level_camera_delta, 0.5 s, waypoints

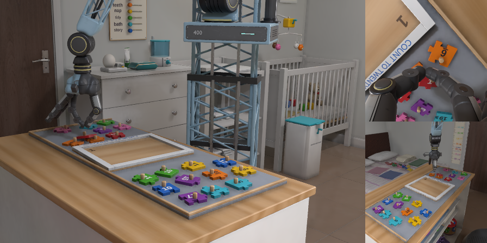R -348 387 1572, 0 100 0, -99 0 15, 0, tips 0 -12 176, 30 121 160, 0 7 178, -30 121 160. Base. Camera 480, 0 24 97, 100 -1 0

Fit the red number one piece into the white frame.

R494504525490432497522t500488500i500504496m500515500r500504496 B500500500
